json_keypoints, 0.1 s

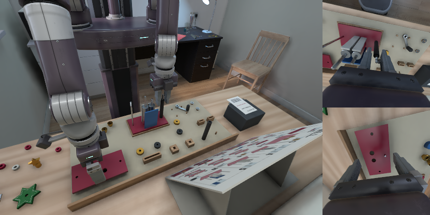R 531 -235 66, 0 0 -100, -100 2 0, 94. L 391 53 118, 0 0 -100, 2 100 0, 28. Base. Camera 815 -184 497, -67 37 -65, 44 90 5
{"right": {"points": [531.3, -234.6, 186.0, 588.2, -235.8, 66.0, 474.4, -233.8, 66.0]}, "left": {"points": [390.6, 52.8, 238.0, 391.6, 77.2, 118.0, 390.7, 29.3, 117.9]}, "base": [0.0, 0.0, 0.000]}

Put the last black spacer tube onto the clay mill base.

{"right": {"points": [531.2, -234.6, 186.0, 588.1, -235.9, 66.0, 474.3, -233.8, 66.0]}, "left": {"points": [391.3, 53.6, 266.6, 392.2, 78.0, 146.7, 391.4, 30.1, 146.5]}}
